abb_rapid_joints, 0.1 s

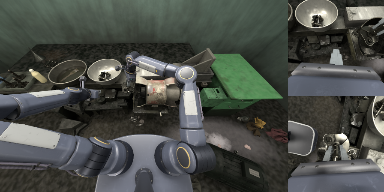R joints -7 72 56 60 123 -76 -53, 541 128 286, -2 27 -96, 94 33 7, 23. L joints 64 11 41 127 33 4 104, 452 325 296, 66 -12 -74, -18 -98 1, 0. Torso joints 412. Base. Head 0 56. Camera 45 2 849, 56 0 -83, 0 -100 0
T_ROB_R: MoveAbsJ [-7.0,72.2,56.0,60.3,122.6,-75.9,-53.2], vmax, fine, tool0;
T_ROB_R: g_MoveTo 23.5;
T_ROB_L: MoveAbsJ [63.7,11.1,41.2,126.8,33.3,3.8,104.1], vmax, fine, tool0;
T_ROB_L: g_MoveTo 0.0;
Set_torso [412.4];
Set_base [0.0,0.0,0.0];
Set_head [0.0,56.0];

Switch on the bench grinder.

T_ROB_R: MoveAbsJ [-6.8,71.8,56.4,60.6,122.3,-76.2,-55.7], vmax, fine, tool0;
T_ROB_R: g_MoveTo 0.0;
T_ROB_L: MoveAbsJ [63.8,11.2,41.3,126.9,33.3,3.7,104.0], vmax, fine, tool0;
Set_base [-0.1,-0.2,0.0];
